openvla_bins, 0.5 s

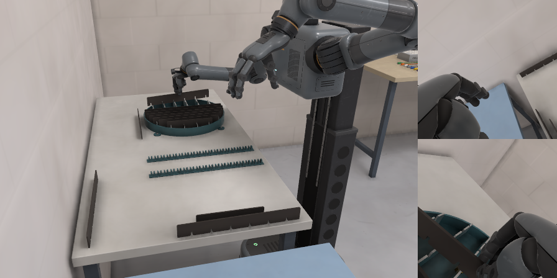R -155 -238 1854, -2 88 48, -47 -43 77, 0, tips 17 39 123, 24 54 125, 6 53 124, -14 43 56. L 110 -127 878, 0 90 43, 91 -18 37, 96, tips 17 13 122, 29 -106 123, 6 -107 125, -18 -107 121. Base. Camera 725, 0 -90 -44

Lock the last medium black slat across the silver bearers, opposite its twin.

130 127 169 128 161 144 0 128 128 128 128 128 128 128 128 128 128 128 128 128 128 128 128 128 128 255 128 128 128 128 128 128 128 128 128 128 128 128 128 128 128
